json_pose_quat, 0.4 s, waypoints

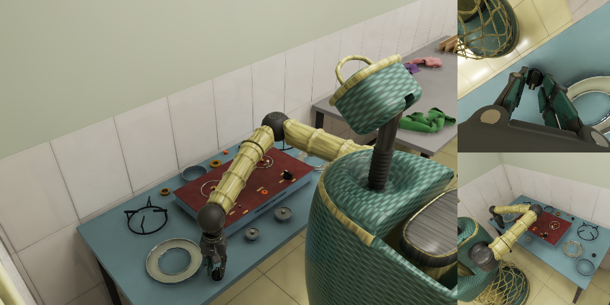R 406 270 48, 0 0 -100, 70 71 0, 30. Base. Camera -328 695 1080, 68 -47 -56, -60 -80 -6
{"arm": {"position": [0.406, 0.270, 0.048], "rotation": [0.001, 0.380, 0.925, 0.000], "gripper": 0.030}, "base": [0.000, 0.000, 0.000]}

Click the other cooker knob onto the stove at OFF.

{"arm": {"position": [0.406, 0.271, 0.035], "rotation": [0.001, 0.385, 0.923, 0.000]}}
